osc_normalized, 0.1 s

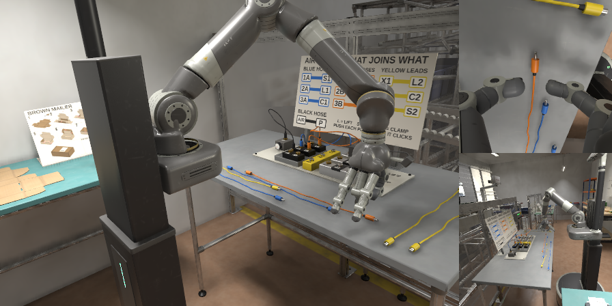R 431 -382 60, -2 0 -100, -100 -3 2, 27, tips 0 -26 158, 30 124 157, 0 24 160, -30 125 157. Base. Camera -375 -801 521, 58 75 -32, 77 -63 -8

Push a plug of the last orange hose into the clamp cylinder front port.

[0.000, 0.001, -0.017, 0.000, 0.000, 0.000, 0.64, 0.000, 0.000, 0.000, 0.000, 0.000, 0.000, 0.000, 0.006, 0.000, 0.000, 0.000, 0.000, 0.000, 0.000, 0.000]
